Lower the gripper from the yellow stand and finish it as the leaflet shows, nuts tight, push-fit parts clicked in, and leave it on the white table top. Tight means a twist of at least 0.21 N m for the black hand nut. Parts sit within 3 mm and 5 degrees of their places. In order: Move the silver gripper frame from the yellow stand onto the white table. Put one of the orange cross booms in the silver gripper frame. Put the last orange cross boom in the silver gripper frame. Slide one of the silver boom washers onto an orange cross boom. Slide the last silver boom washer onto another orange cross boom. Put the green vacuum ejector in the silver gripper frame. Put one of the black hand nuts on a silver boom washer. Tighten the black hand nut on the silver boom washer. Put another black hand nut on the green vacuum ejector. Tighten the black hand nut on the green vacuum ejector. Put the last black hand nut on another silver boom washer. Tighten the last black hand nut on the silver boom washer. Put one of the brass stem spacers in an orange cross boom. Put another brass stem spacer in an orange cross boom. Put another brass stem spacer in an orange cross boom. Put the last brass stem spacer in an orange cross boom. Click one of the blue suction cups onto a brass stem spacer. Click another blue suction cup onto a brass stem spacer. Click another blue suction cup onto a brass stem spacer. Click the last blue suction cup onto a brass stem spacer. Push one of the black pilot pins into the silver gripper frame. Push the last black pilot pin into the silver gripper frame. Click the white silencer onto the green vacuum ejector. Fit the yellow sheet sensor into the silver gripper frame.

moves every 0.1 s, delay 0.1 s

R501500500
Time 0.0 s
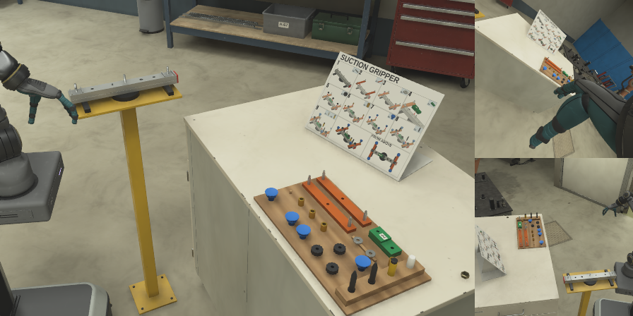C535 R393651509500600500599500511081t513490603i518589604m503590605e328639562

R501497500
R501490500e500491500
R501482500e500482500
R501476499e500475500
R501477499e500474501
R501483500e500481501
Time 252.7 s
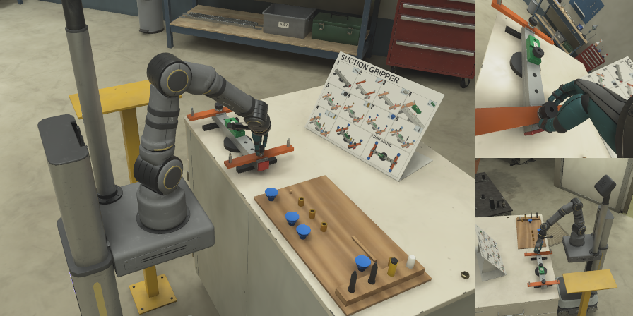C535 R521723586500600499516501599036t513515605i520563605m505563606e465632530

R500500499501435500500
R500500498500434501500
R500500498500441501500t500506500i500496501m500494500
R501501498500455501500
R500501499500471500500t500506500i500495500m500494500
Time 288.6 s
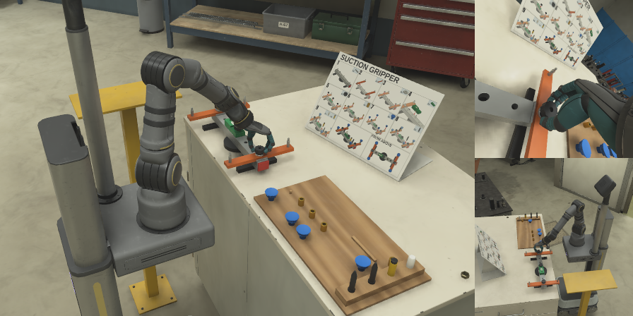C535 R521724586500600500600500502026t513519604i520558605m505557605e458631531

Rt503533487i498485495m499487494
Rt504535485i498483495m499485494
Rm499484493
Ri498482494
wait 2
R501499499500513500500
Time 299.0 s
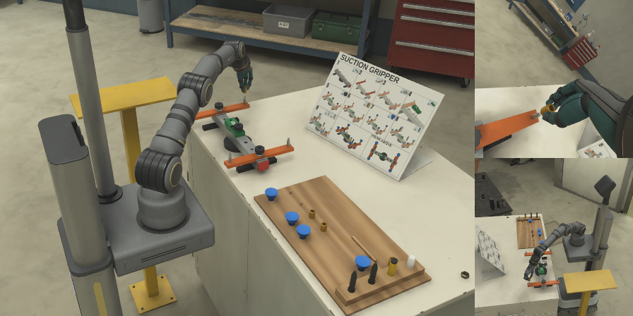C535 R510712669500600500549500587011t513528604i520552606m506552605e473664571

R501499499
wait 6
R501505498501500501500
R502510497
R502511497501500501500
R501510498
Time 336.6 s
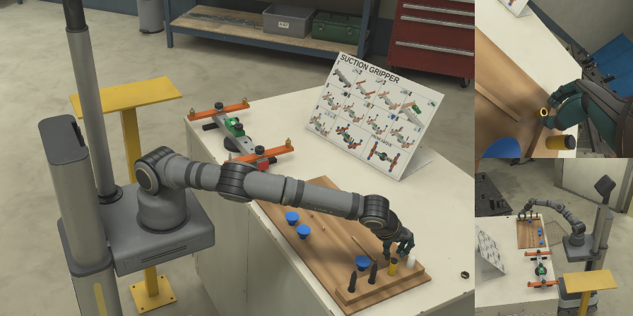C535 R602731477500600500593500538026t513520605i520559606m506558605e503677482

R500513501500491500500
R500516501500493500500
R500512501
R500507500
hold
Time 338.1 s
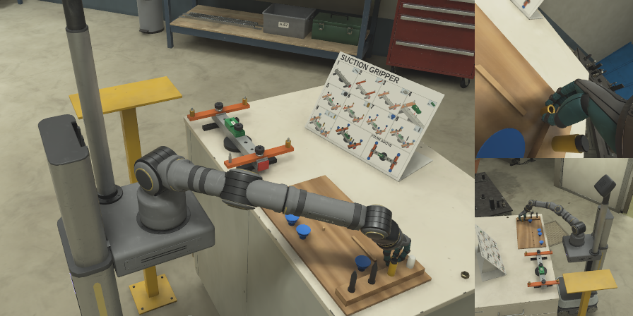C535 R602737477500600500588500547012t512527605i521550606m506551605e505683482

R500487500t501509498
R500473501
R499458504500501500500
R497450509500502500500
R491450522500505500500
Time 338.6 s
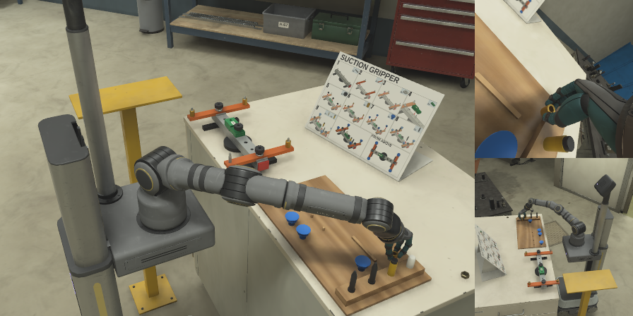C535 R602727478500600500588500547011t512527605i521550606m506552605e504677483

R485456537500508500500e472447498
R478469551500511500500e467442503
R474481559500513500500t503510497i498493498m499496499e468445513
R473492563500513501500e472449524
R472498564500513501500t503511497e476455532
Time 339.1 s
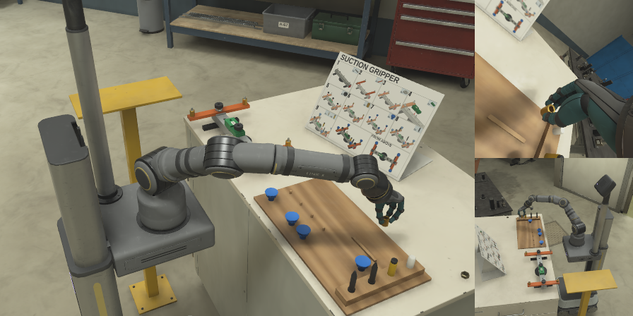C535 R594712496501600500594500534011t512527605i521551606m505551605e491654487

R472500564500513501500t502511497i499492498
R472501564500513500500
R471500563501513500500
R470499563501513500500
R467499561500513501500
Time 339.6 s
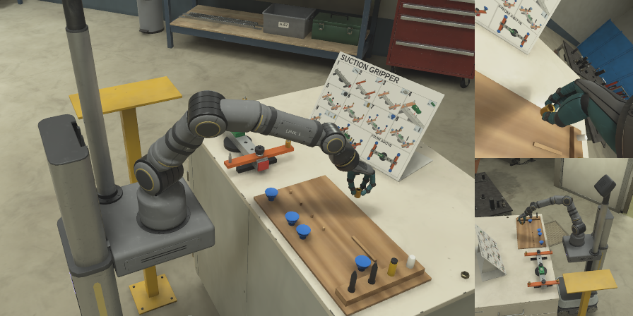C535 R582712524500600500599500515010t513528605i521551607m505551605e482639505

R464498559500514501500
R459498555500514500500
R455497551500514500500
R451497547500514500500
R447497543500515500500
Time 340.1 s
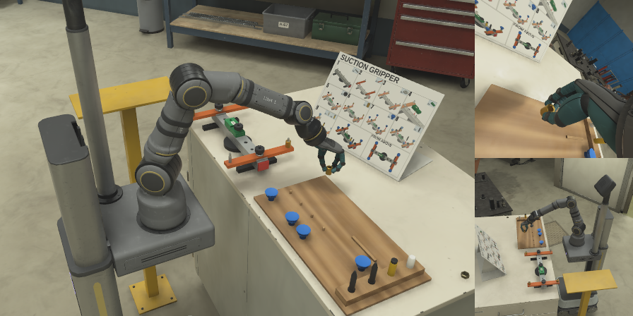C535 R564712548500600499600500495010t513528605i521551607m505551605e471632520

R444497538500515500500
R441497533501515500500
R438497528501514501500i497491497
R436497524500514501500
R434496521500513501500
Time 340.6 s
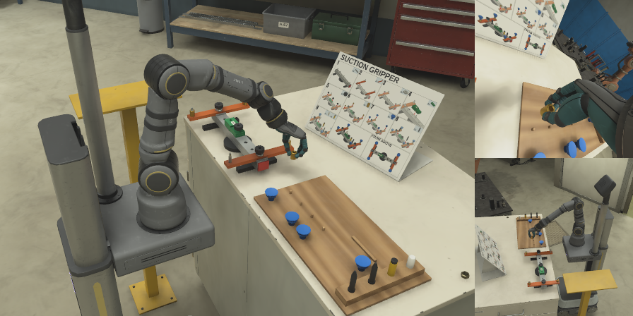C535 R539710563501600500596499473010t513528605i521551607m505551605e456629523

R434496519500513501500
R434496518500513501500e469501499
R435497517500513502500
R439497516500512502500
R447499514500511502500
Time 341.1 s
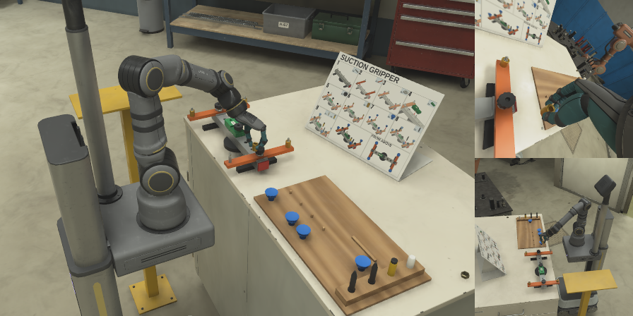C535 R510709571501600500589499455010t513527605i520551607m505551605e443630522

R462505511500508502500
R477511507500505502500
R489511503
hold
hold
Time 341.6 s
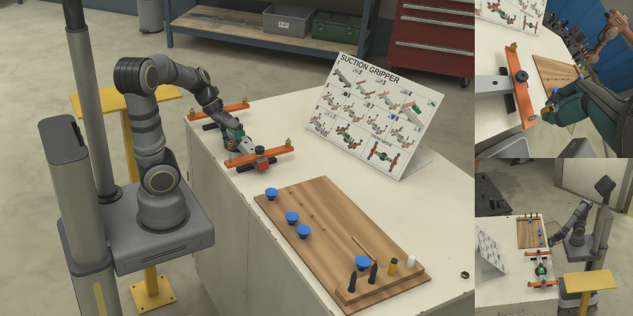C535 R497711575500600500585500447010t513527605i520551607m505551605e443630522

hold
hold
hold
Rt501510497m501497499
R502500500
hold
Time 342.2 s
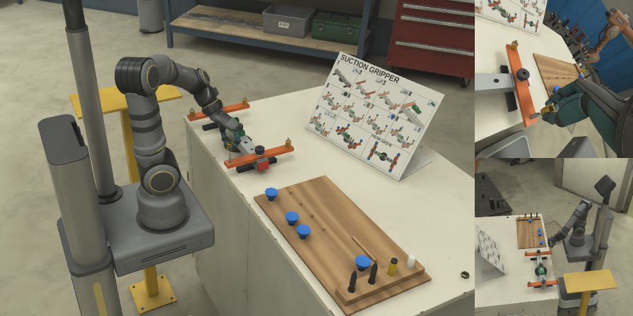C535 R497712575500600500585500447011t512527605i520550607m506551605e443630522

hold
Rt501509498i499492497m500498499
Rt501508498i499493497
hold
Ri498494498
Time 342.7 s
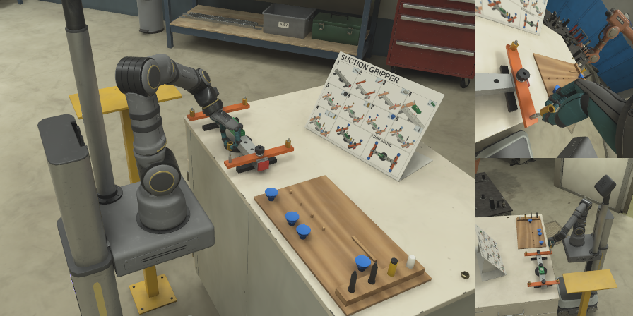C535 R497712575500600500585500447011t512527605i521550606m506551605e444630523

Rt502509498
hold
hold
hold
hold
R501505499500500499500
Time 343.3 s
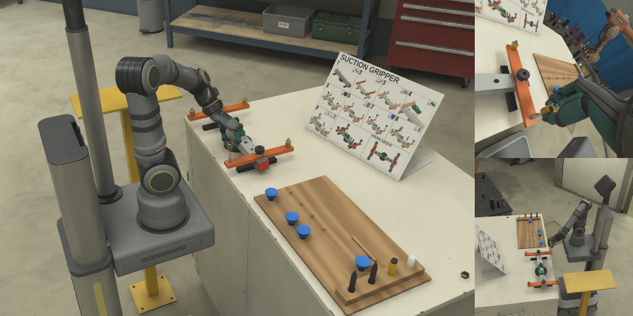C535 R497712575500600500585500447011t512527605i521550606m506551605e444630523

R501510499
R501512500
R501511500
R501511499
R500514499
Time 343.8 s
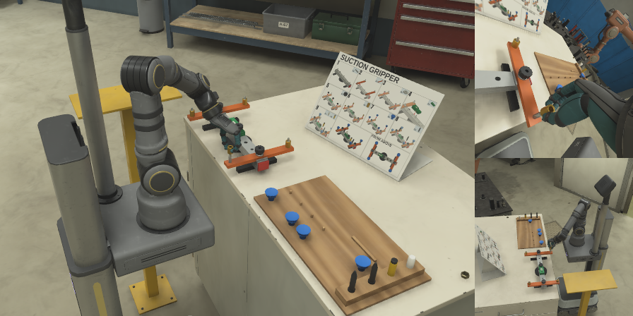C535 R497716575501600500585500447011t512527605i521550606m506551605e447629524

R501516500
R501517500t503509498
R501515500
R501512499
R501508499
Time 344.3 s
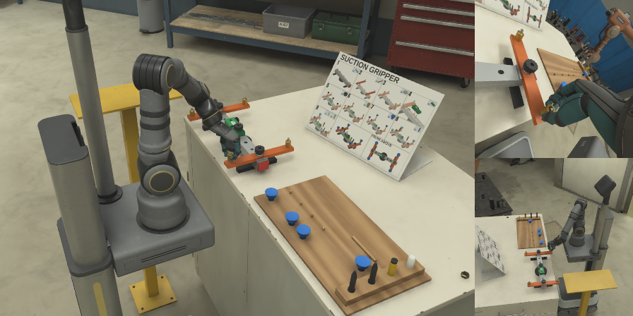C535 R497723575501600500585500447011t513527605i521550606m506551605e454630526

hold
hold
hold
Rt501507498i499495498m500499499
Rt500502500i500498500m500499500
Rt500499500i500501500m500501500
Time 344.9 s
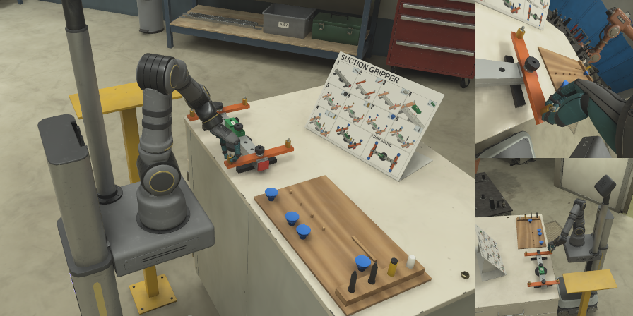C535 R497724575501600500585500447011t513527605i521551606m506551605e455630526

Rt500499500i500501500m500501500
Rt500498500i499502500m500502500
Rt500498500i500503500m500503500
Rt500495499i500506499m500506500
Rt500497499i500504499m500504500
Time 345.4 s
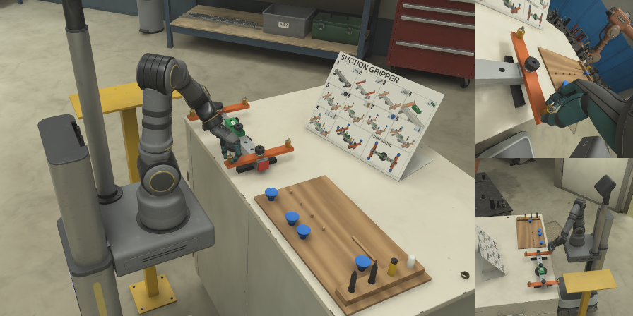C535 R497724575501600500585500447018t512523606i521554606m506554605e455630526

Rt500499499m500501500
Ri499500500
R501498500t500501500
R501489499i500499500
R503479497t500498500i500502500m500503500
R512474488t500492500i500508500m500509500
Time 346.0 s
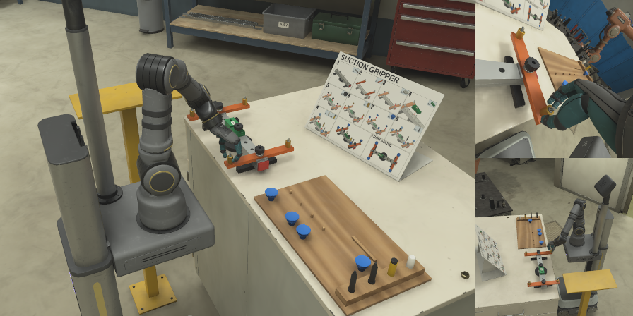C535 R497722575501600500585500447022t513522605i520556605m506556605e451630525

R523476477500499500500t500488500i500512500m500512500
R534484467
R540492460500498500500
R543499457
R544504457499498500500
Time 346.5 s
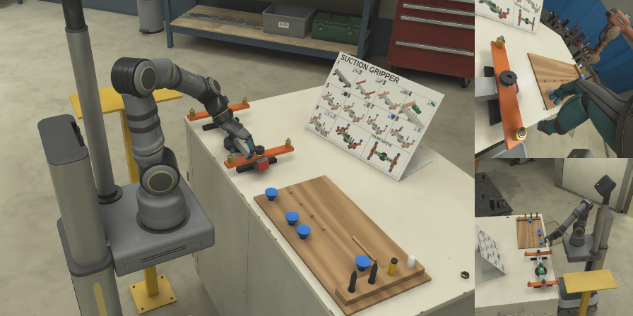C535 R509715563500600501586500449045t512510605i520568605m506568605e440630521

R541513459
R538522462500498500500
R532529468
R525530475
R516527484500499500500
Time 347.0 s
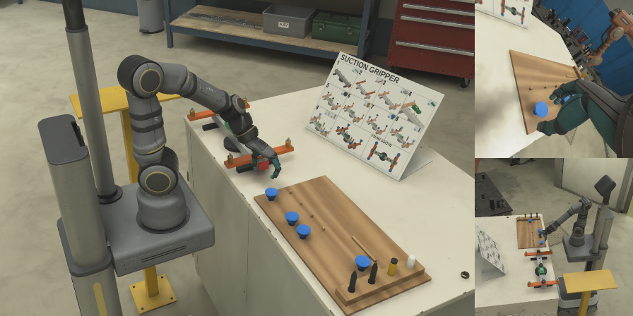C535 R525722547500600500587500451046t512510605i520569605m506569605e450629522

R509523491
R504514496
hold
hold
hold
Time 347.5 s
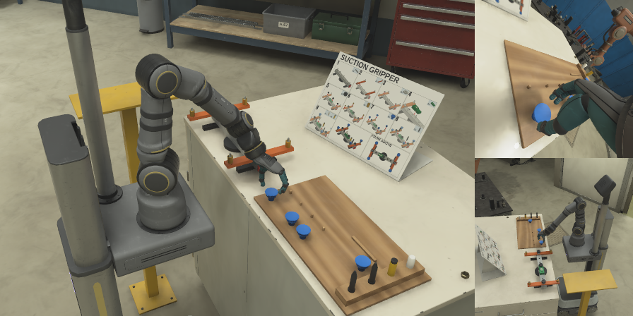C535 R528729544500600500587500451046t512510605i520569605m506569605e456629522

hold
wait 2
R500507501
R500513501
R500517501
R500516500
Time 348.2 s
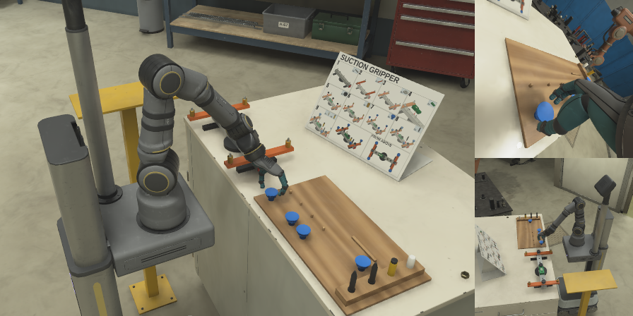C535 R528733544500600500587500451046t512510605i520569605m506569605e459630522

R500511500
hold
hold
Rt500504500i500497500m500497500
Rt500507500i500495500m500495500
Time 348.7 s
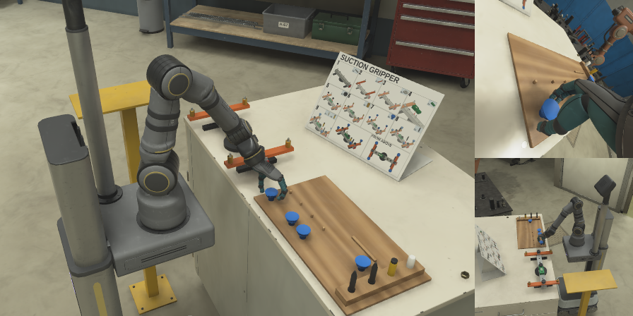C535 R528735544500600500587500451045t512511605i520568605m506568605e462630523

R501500499i500495500m500495500
Rt500505500i500495500m500495500
Rt500504500i500495500m500495500
Rt500504500i500495500m500495500
R501500500t500504500i500495500m500495500
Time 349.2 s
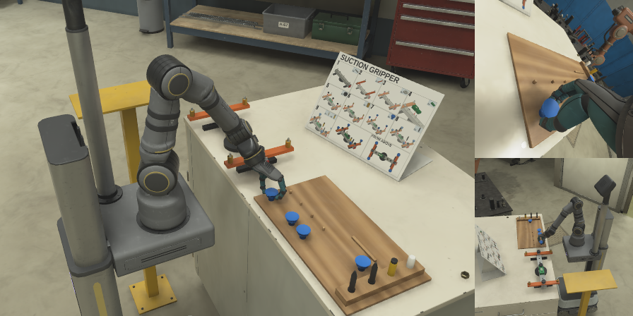C535 R528735544500600500587500451030t513518605i520560606m506560605e462630523

Rt500501500i500499500m500499500
Rt501506499i500498499m499498499
Rt501512497i499495499m499496498
Rt501515496i499493498m500494497
Rm500494498
Ri499492498m500493498
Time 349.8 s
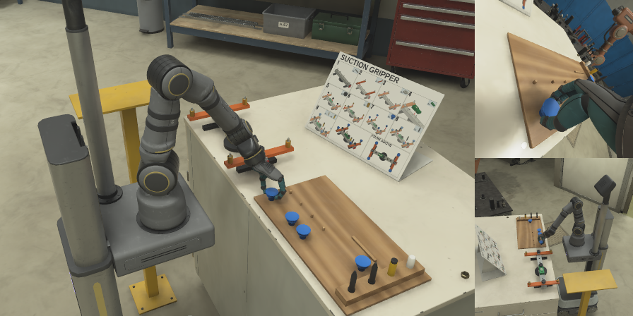C535 R528736544500600500587500451026t513520604i520559605m505559605e462630523

hold
hold
R500486501500499500500
R500472505500497500500
R498457516500491500500
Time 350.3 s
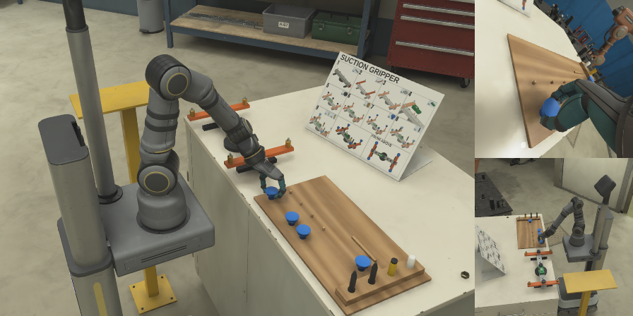C535 R528732545500600500588500452026t513520604i520558605m505559605e458630522

R497450528500485500500
R495450541500480500500
R494456549500478500500
R493470558500477500500
R492482564500477500500
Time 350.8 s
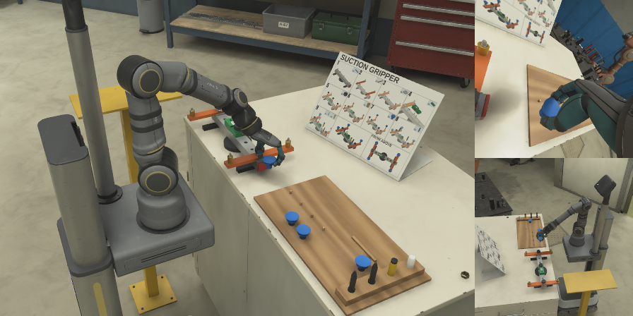C535 R526712562500600500597499478026t513520604i520558605m505559605e445629522

R491492568500477501500
R491496569500477501500
R491497570501478500500
R491497570501478500500
R491497570501478500500
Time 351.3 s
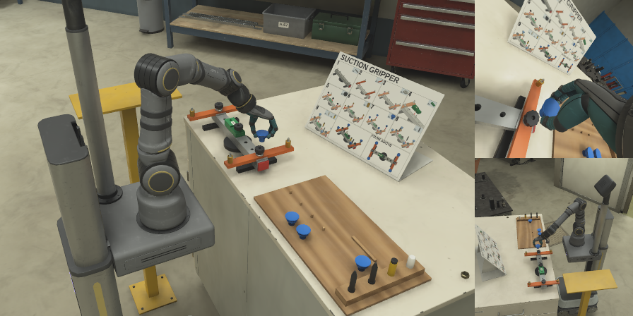C535 R521710592500600499599500511026t513520604i520558605m505559605e458630526

R492498570501478500500
R492498569501478500500
R491498570501477500500
R491498569501477500500e538524530
R492498569501478500500
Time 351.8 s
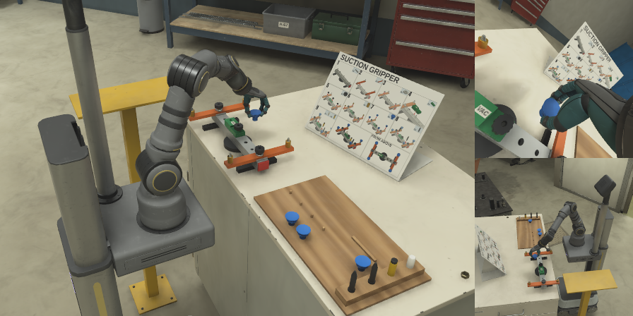C535 R517709622500600499590501544026t513520604i520558605m505559605e475637537

R492497569501478500500
R492497570501478500500
R491497570501478500500
R492497569501478500500
R493498564501479500500
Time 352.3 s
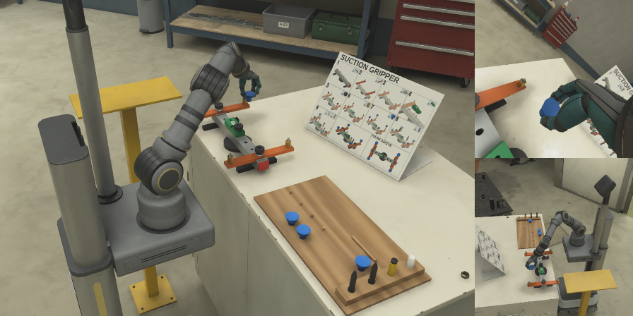C535 R512707653499600499571501570026t513520604i520558605m505559605e485653555

R494500555501482499500
R496507539501487499500
R498512523501492499500
R500511510
hold
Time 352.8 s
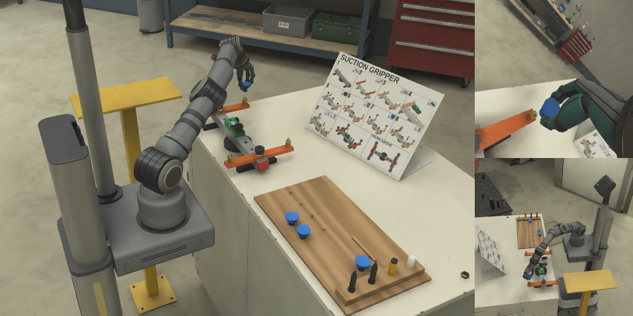C535 R510710669500600499557501582026t513520604i520558605m505559605e482669569

hold
R500500500501500500500
hold
R501499499
hold
hold
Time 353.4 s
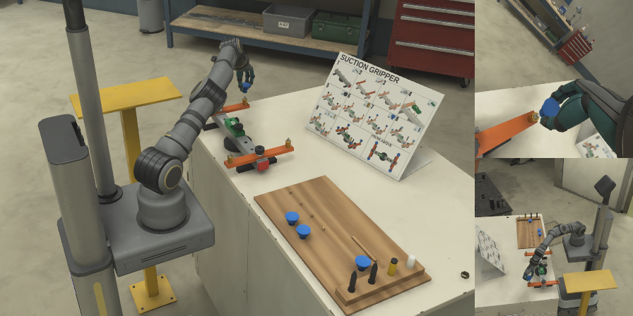C535 R510711669500600500557500582026t513520604i520558605m505559605e482669569

hold
hold
Rt500513497
hold
hold
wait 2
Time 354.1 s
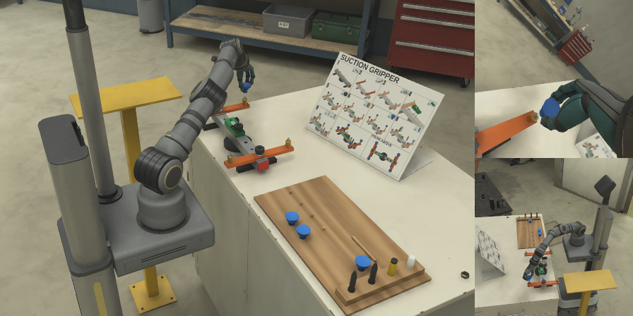C535 R510711669500600500557500582026t512520604i520558605m505559605e482669569

R500499499
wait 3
R500499499
hold
hold
R500503498500500501500
R500508498
R500510498499500501500
R500510499499500501500
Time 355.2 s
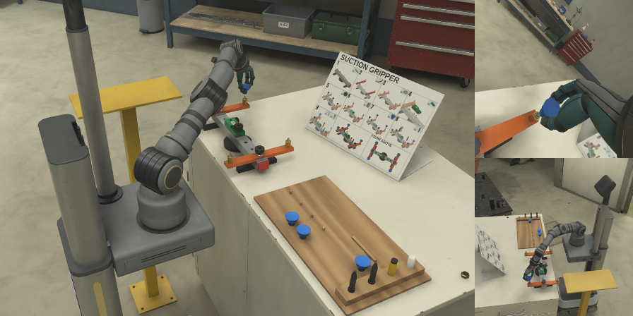C535 R510713669499600500557501582026t512520604i520558605m505559605e482669569

R501508499
R501507499
R501507499
R500507499
hold
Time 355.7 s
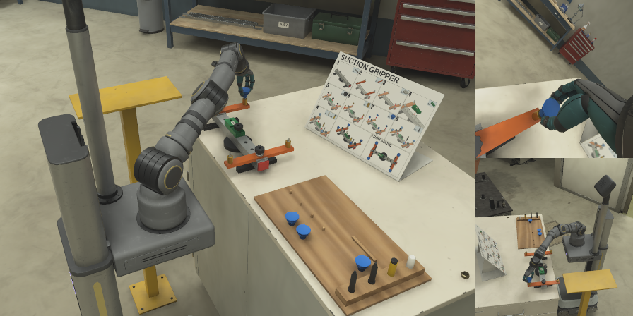C535 R510716669499600499557502582026t512520604i520558605m505559605e483670569

hold
hold
hold
Rt501507499i499496500m500497500
Rt501500500i500499500m500499500
Rt500499500i500501500m500501500
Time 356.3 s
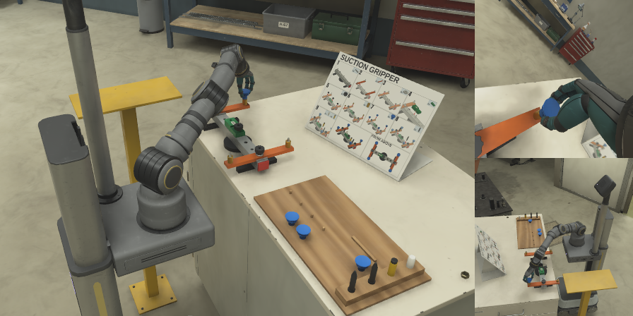C535 R510717669499600499557501582027t512520604i520559606m505559605e483670569

Rt500499500i500501500m500501500
Rt500498500i500502500m500502500
Rt500497500i500503500m500503500
Rt500497500i500503500m500503500
hold
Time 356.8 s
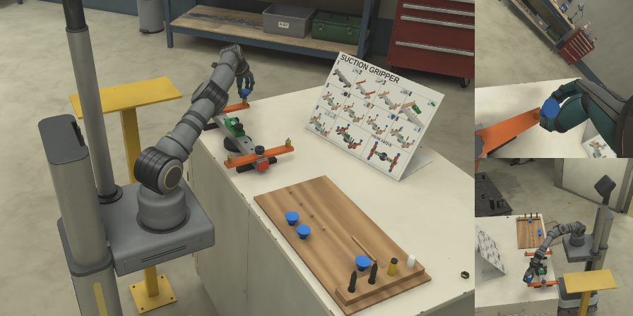C535 R510717669499600499557502582033t512516604i520562605m505562605e483670569

Rt500498500i500502500
Rm500501500
R501496499t501499500
R501490499501500499500
R501486499
R501485499501500499500
R501488500
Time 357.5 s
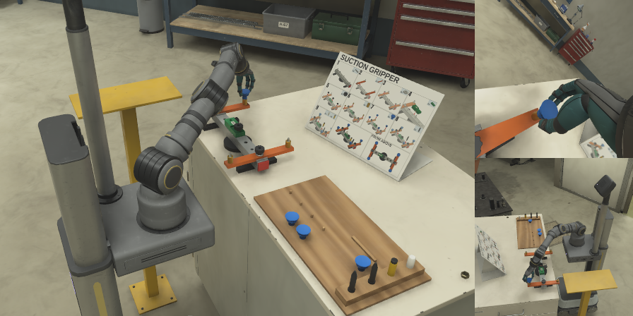C535 R510714669500600500557500582038t513514604i520564606m505564605e483669569

hold
hold
hold
Rt500505500i500495500m500495500
hold
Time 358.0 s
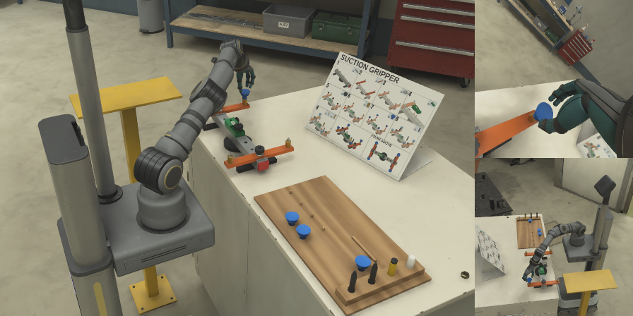C535 R510712669500600500557500582036t513515604i520563606m505563605e482669569

Rt500505500i500494500m500495500
Rt500504500i500494500m500495500
Rt500504500i500494500m500495500
Rt500504500i500494500m500495500
Rt500504500i500494500m500495500
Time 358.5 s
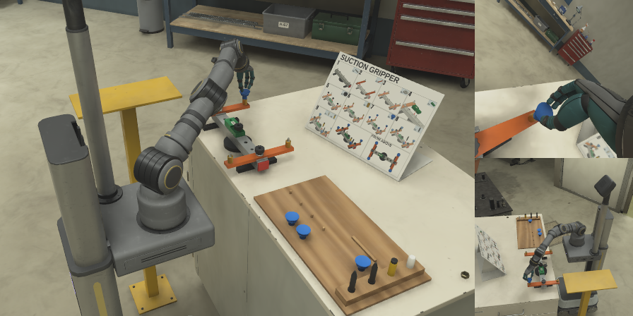C535 R510712669500600500557500582020t513522605i520554606m505555605e482669569

Rt500504500i500494500m500495500
Rt500504500i500494500m500495500
Rt500505500i500494500m500494500
Rt500505500i500493500m500494500
Rt500505500m500494500
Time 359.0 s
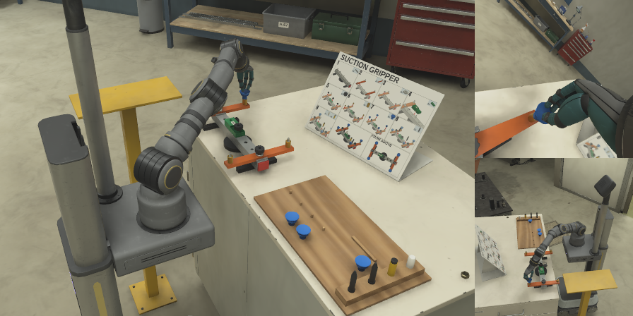C535 R510712669500600500557500582005t513528605i521545606m505547606e482669569

Rt500505500m500495500
Rt500505500
R500500499t500505500
R501503499t500502499i499499499m500498499
R501506499t500508497i498496499m500496498
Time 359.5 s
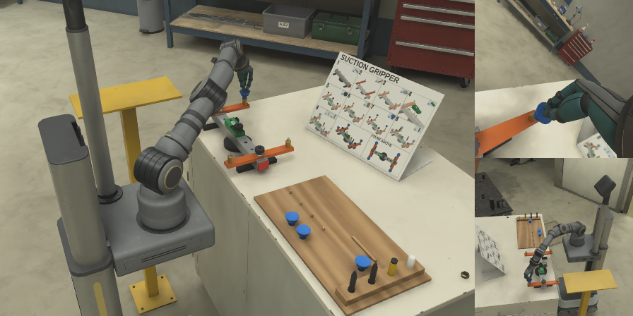C535 R510712669500600500557500582000t513534605i520542605m505542606e482669569

R501508499t501515494i498493497m499493496
R501508500t500507498i499496499m499497498
R501510500t501512495i498494497m499495497
R501511501t502517492i497492496m499493495
hold
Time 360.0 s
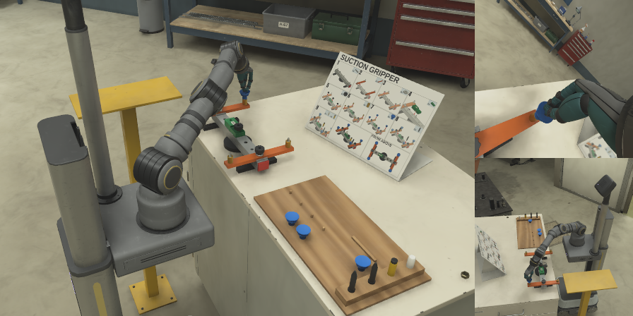C535 R510713669500600501557499582000t512537603i519541605m504540604e482669569

Rm500493496
R502510499
Rt503514494
hold
R501503498
R502492497m502495497
R504485485499501500500t503510495i499495498m502497498e508485487
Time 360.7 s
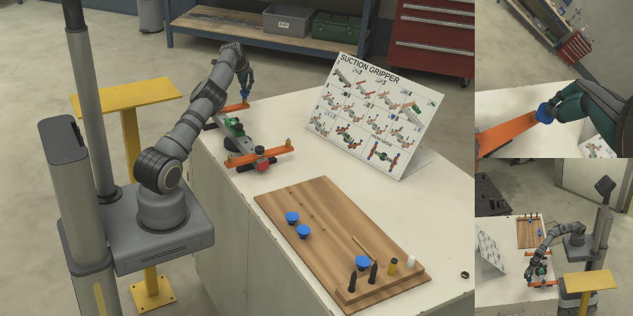C535 R510713669500600500557500582000t512539603i519541605m503539603e482669569

R508483466500504500500t501495500i501508501m502508501e517466466
R511487446500506500500t500477502i501521501m501524502
R512494436500507500500t500472502i501524500m501526502
R512499432499507500500i500519499m500520500
R512500431499507501500m500510500
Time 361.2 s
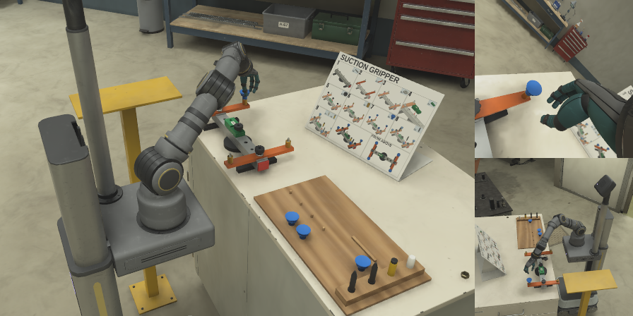C535 R515709649501600501563499578037t513515605i521565606m505564605e488651550

R513501431499507501500
R514501431499507501500m500502500e483468451
R513501432499507500500e477472455
R513500432499507500500e471475459
R513500432499507501500
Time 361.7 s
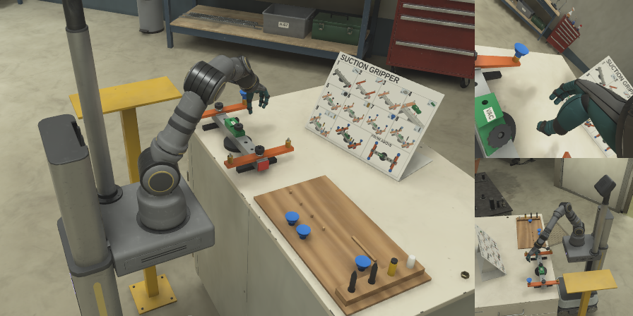C535 R520709620501600501570499571046t513510604i520568605m505569605e479637529

R513499432500507501500
R512500439500507501500
R510500450499506500500
R508501460499505501500e455492510
R508502465499504501500e454496520
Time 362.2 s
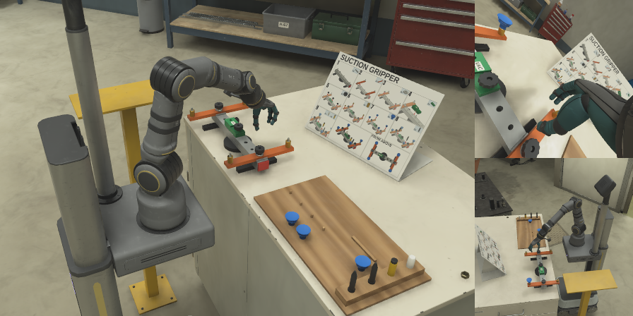C535 R525709596500600500577500564046t513510604i520568605m505569605e461630522

R509501461499504500500e458499520
R511499451500505499500
R512497441500506499500
R513498435501507500500
R513499434500507500500
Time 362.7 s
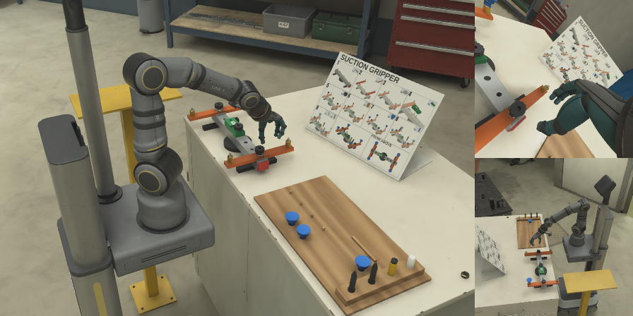C535 R529709574500600500582499558046t513510604i520568605m505569605e445630526

R514500433500507501500
R514500433499507500500
R513501432499507500500
R513502433499507500500
R513504433500507500500
